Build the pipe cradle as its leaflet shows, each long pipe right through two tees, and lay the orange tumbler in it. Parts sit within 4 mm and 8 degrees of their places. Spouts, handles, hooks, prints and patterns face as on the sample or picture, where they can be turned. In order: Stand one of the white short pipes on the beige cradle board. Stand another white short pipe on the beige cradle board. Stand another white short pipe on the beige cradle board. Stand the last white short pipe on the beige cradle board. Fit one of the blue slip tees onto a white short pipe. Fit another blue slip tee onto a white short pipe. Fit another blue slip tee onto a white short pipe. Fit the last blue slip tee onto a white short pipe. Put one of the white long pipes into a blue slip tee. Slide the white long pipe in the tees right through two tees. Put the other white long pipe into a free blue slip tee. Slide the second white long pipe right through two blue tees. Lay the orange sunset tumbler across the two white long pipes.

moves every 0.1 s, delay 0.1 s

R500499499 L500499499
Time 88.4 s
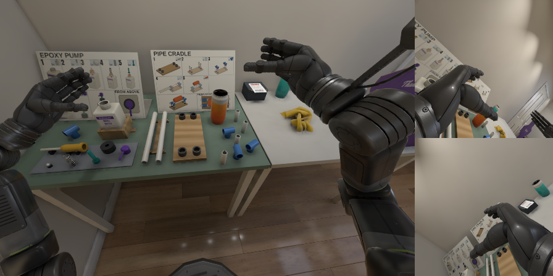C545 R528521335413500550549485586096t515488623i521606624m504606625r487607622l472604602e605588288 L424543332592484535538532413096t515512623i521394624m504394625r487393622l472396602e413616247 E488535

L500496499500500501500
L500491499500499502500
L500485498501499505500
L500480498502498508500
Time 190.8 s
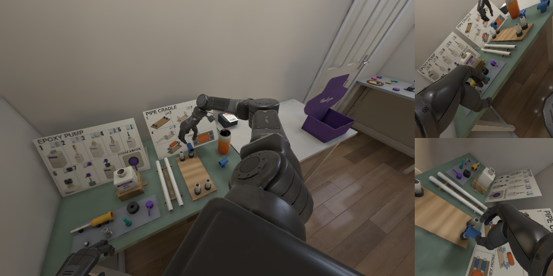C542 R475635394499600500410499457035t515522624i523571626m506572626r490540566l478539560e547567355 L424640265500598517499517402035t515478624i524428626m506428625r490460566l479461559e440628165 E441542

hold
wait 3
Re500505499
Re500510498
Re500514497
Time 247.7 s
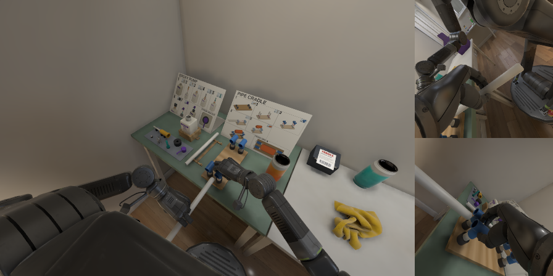C546 R515647338482589543426459554021t515530623i524567625m506566624r490542556l478542551e580623238 L477647289522597495420521556015t516467623i523437625m507438625r490457556l478458551e383592273 E526546

L505499505t502473489i498515494m499513494
L504499504
hold
hold
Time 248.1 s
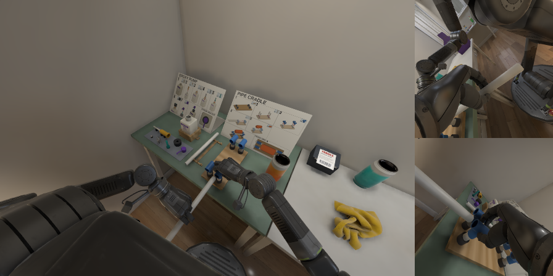C546 R515647338482589543426459554021t515530623i524567625m506566624r490542556l478542551e580623238 L479647291522597495420521557015t515468623i522438625m507438625r490457556l478458551e384593274 E526546

hold
hold
Lt503472488m499514493
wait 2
L500499498
L500499496501501500500t503471487i499516494
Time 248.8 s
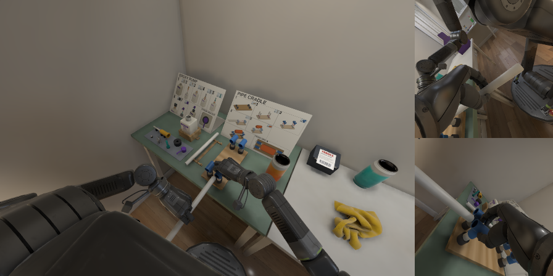C546 R515647338482589543426459554021t515530623i524567625m506566624r490542556l478542551e580623238 L479647290522597495420521556015t515467623i522438625m507438625r490457556l478458551e384593274 E526546

L499498495501502500500
L499498496501502500500
L501499499
L504499503
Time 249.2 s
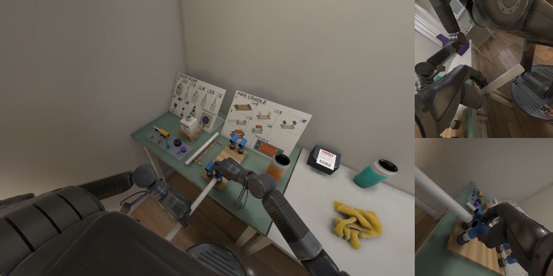C546 R515647338482589543426459554021t515530623i524567625m506566624r490542556l478542551e580623238 L478647289522597495422521558015t515467623i524438625m507437625r490457556l478458551e384592274 E526546

L505499505
L505499505
L503500503t503472488
hold
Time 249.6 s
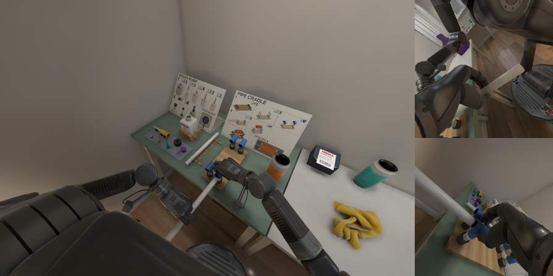C546 R515647338482589543426459554021t515530623i524567625m506566624r490542556l478542551e580623238 L479647291522597495422521558015t515467623i524438625m507437625r490457556l478458551e385594275 E526546

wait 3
L501498499
L500498498500499500500
L499499497
L498499497
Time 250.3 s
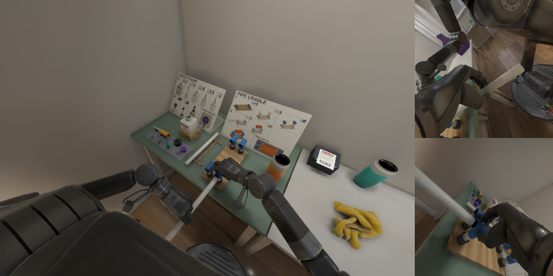C546 R515647338482589543426459554021t515530623i524567625m506566624r490542556l478542551e580623238 L479647290522597495421521558015t515468623i524438625m507438625r490457556l478458551e384593274 E526546

L498499496
L499499497
L501500500
L503499503
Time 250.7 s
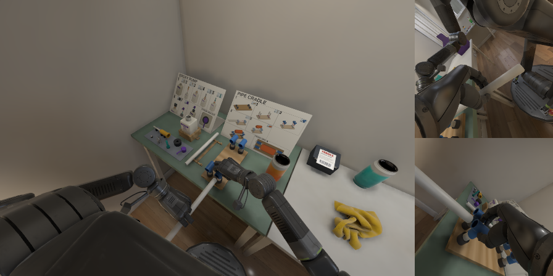C546 R515647338482589543426459554021t515530623i524567625m506566624r490542556l478542551e580623238 L478647289522597495421521558015t515468623i524438625m507438625r490457556l478458551e383592273 E526546

Rt503533485i497480493r500501500 L505499505
L505499505
hold
hold
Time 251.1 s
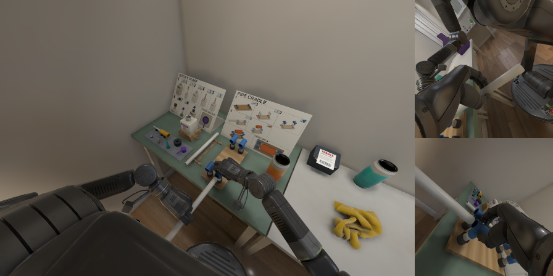C546 R515647338482589543426459554021t515530623i524567625m506566624r490543556l478542551e580623238 L479647291522597495421521558015t515468623i524438625m507438625r490457556l478458551e385594275 E526546

Li498515495
hold
hold
L502499501
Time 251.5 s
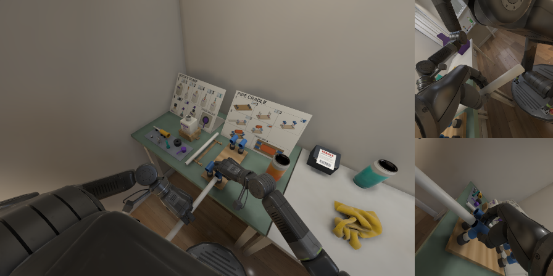C546 R515647338482589543426459554021t515530623i524567625m506566624r490543556l478542551e580623238 L479647291522597495421521558015t515467623i524438625m507437625r490457556l478458551e385594275 E526546

L503500503t503473489i497514495
L503500505m498513494
L504500505t503474489
L504499504
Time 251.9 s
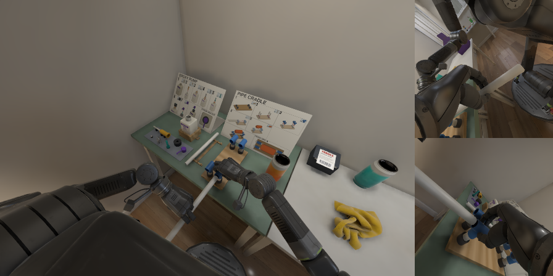C546 R515647338482589543426459554021t515530623i524567625m506566624r490543556l478542551e580623238 L480647292522597495421521558015t515467623i523438625m506438625r490457556l478458551e386595276 E526546

L505499504t503473489
L504499504
L505499505t503473488i498515494m500514493
L505499506
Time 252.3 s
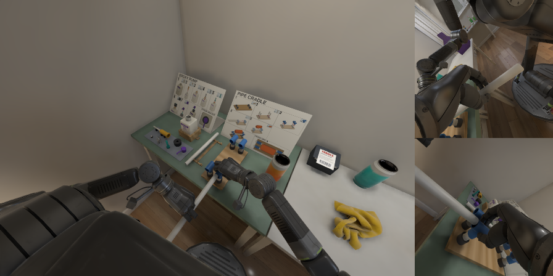C546 R516647338483589543426459554021t514530623i524567625m506566625r490543556l478542551e580623239 L481647293522597495421521558015t516467623i523437625m506438625r490457556l478458551e387596277 E526546

R501499500500500500500 L501499500500500500500
hold
hold
L501499500
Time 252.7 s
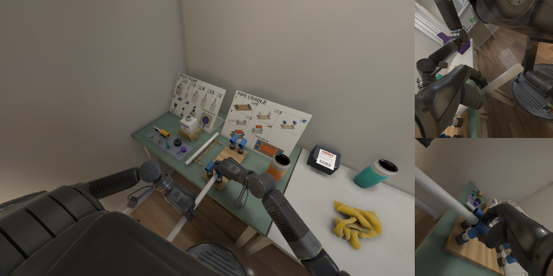C546 R516647338483589543427459554021t514530623i524567625m506566625r490543556l478542551e580623238 L481647293522597495421521558015t516467623i523437625m507438625r490457556l478458551e387596277 E526546

hold
hold
L500499499t503471488
L498499497t503471487i498516494m499515493
L496499494
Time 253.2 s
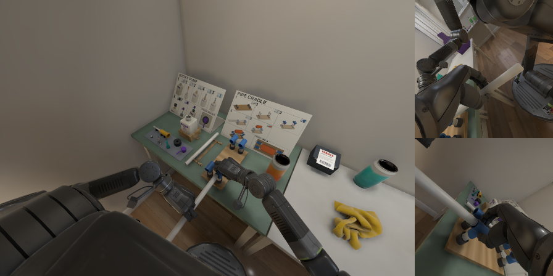C546 R515647338483589543427459554021t514530623i524567625m506566625r490543556l478542551e580623238 L481647293522597495421521558015t516467623i523438625m506438625r490457556l478458551e386596276 E526546

L495499491
L494499490
L494499491
L495499492
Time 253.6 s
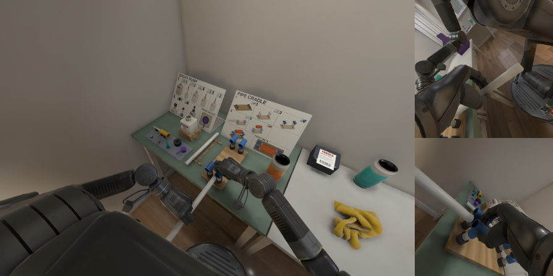C546 R516647338483589543426459554021t514530623i524567625m506566625r490543556l478542551e580623238 L478647290522597495421521558015t516467623i523438625m506438625r490457556l478458551e384593274 E526546

hold
hold
hold
L501498500500501500500
L502497500500502500500
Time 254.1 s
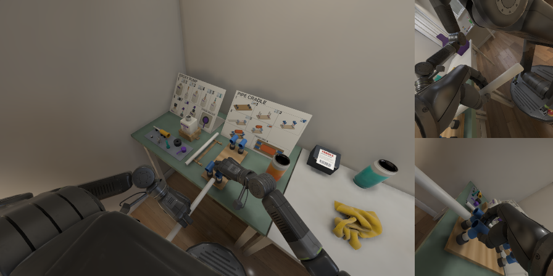C546 R516647338483589543426459554021t514530623i524567625m506566625r490543556l478542551e580623238 L477647288522597495421521558015t516467623i523438625m506438625r490457556l478458551e383592273 E526546

L504498502
L505499504500501500500
L505499505
L505499504t502471488
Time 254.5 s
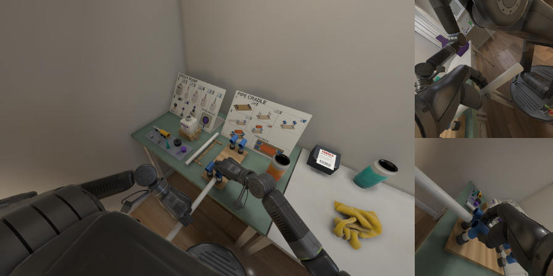C546 R516647338483589543426459554021t514530623i524567625m506566625r490543556l478542551e580623238 L478647289522597494422521559015t516467623i523438625m506438625r490457556l478458551e384593275 E526546

L504499503
hold
hold
Lt502472488i498515495m499514493
hold
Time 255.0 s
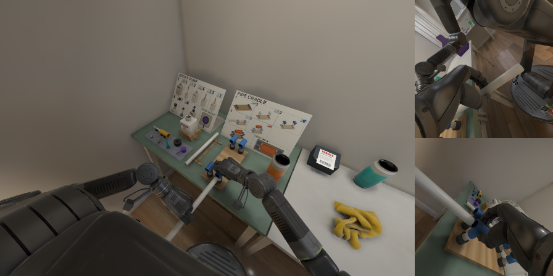C546 R516647338483589543426459554021t514530623i524567625m506566625r490543556l478542551e580623238 L479646290522597494422521559015t515468623i523438625m506438625r490457556l478458551e385594276 E526546

hold
L501499501
L502498503
L503498505t502473489i499514495
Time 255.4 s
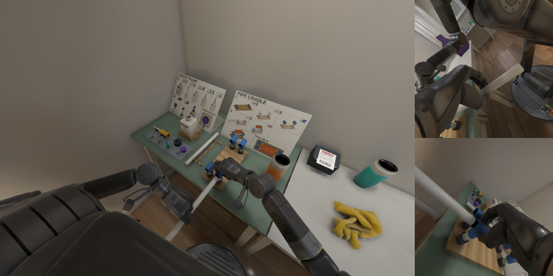C546 R516647338483589543426459554021t514530623i524567625m506566625r490543556l478542551e580623238 L479646291522597494422521559015t515467623i523438625m506438625r490457556l478458551e385594276 E526546

L505499505
L505500505
L505499505
L504499505t502474489m499513493
